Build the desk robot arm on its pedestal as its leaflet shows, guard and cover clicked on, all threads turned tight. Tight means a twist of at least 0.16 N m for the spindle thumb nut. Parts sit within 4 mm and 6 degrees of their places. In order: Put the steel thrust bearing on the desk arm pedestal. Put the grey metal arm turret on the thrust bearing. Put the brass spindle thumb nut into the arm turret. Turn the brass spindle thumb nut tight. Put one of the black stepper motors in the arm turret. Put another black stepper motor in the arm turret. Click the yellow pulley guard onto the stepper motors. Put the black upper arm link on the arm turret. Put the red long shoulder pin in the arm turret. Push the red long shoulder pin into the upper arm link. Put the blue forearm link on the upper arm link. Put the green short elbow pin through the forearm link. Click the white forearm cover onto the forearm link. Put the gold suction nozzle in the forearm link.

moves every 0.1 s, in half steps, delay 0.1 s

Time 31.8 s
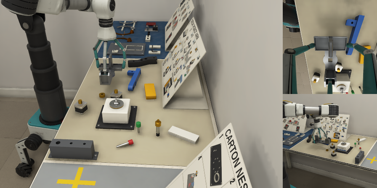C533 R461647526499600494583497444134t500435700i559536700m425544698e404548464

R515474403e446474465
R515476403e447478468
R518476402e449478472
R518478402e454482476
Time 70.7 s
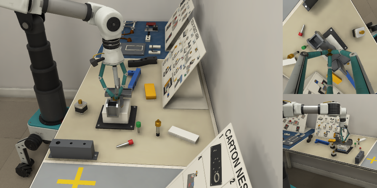C533 R472644469500600500466500594014t500487699i511506699m488507699e386539455

R499498502500366500500e502498501
R499496502498366499500
R498496504498366499500
R498496504500366500500e502498501
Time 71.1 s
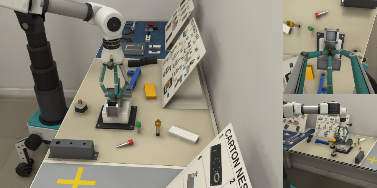C533 R472644469500600500406500533014t500487699i511506699m488507700e387539455

R496500503500374500500
R499508502500410500500
R498516504500458500500
R499514502500526500500
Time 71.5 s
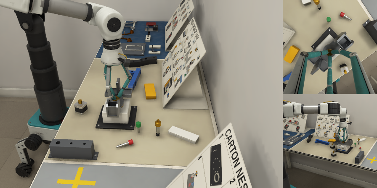C533 R472645469500600500402500478014t500487699i511506699m488507700e387539455

R498510504500582500500e504502502
R497510501500618500500
R499510502500632500500i500501501
R497510501500636500500
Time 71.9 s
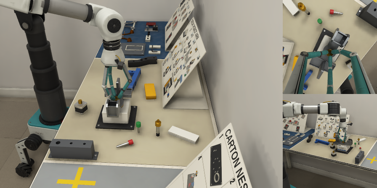C533 R472645469500600500402500521014t500487699i512506699m489508699e387539455

R497510501500636500500i500501501m499498501e500508500
R497510501500636500500m499497501e500504500
R499510502500636500500e500504500
R499510502500636500500e500506500
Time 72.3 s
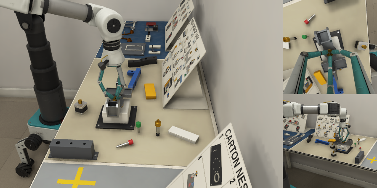C533 R472645469500600500445500584014t500487699i512506699m489508699e387540455

R497510501500636500500m499497501e500508500
R497510501500636500500i499501502e500508500
R497510501499638502500m498497502e502508501
R497510501499638502500i498502502m497497502e502508501
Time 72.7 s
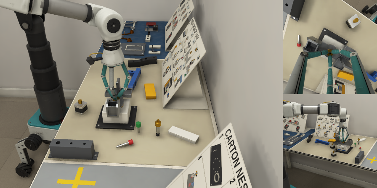C533 R472645469501600501520499598013t500487699i512506699m490507699e387540455

R497510501499638502500m497497501e502510501
R496512500499636502500e496508500
R496512498499636502500e496508500
R495512497499636502500i499503501m497499501e500508500
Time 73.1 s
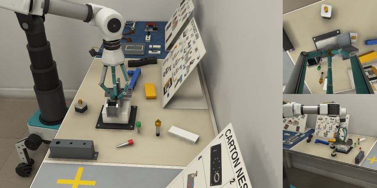C533 R473645470500600500588499547013t500487699i511505700m489505700e387541455

R496512500499636502500i499504501e502508501
R494510499499636502500e500508500
R494510499499636502500m497500501e496508500
R494510499499638502500i499505501e500508500
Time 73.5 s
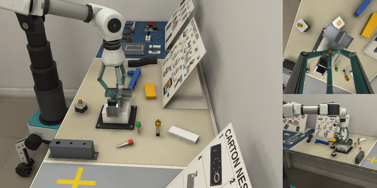C533 R473645469500600500596500471012t500487699i511505700m489505700e387541455

R494510499499638502500e502508501
R495510502499638502500i500505501m497501501e502508501
R495510502500636500500e502508501
R495510502500636500500e500508500
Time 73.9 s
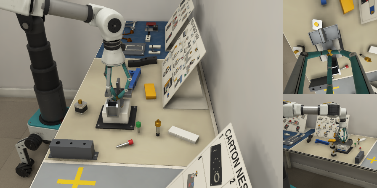C533 R473645469500600500547500412013t500487699i510506699m488506699e387542455

R493510501502636501500i501505501e500508500
R495510502502636501500i501505501e500510500
R495510502502636501500e500508500
R495510502500636500500e500508500
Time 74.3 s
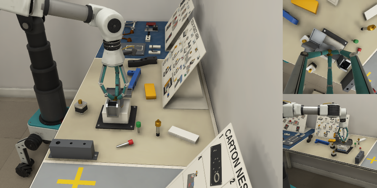C533 R473645469500600500472500404013t500487699i510507699m488507699e387543455

R495508502500630500500i502505501
R495500502500594500500
R495490502502552501500m499500501
R496488503i502501501m498500502
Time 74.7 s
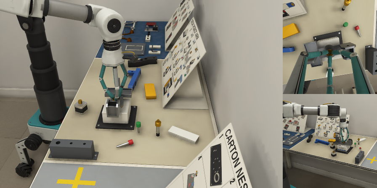C533 R472645469500600500424500435016t500487699i512511700m488506699e386543455

R498490504500506500500i500497500
Ri500496500m501500500
Ri499497499
hold
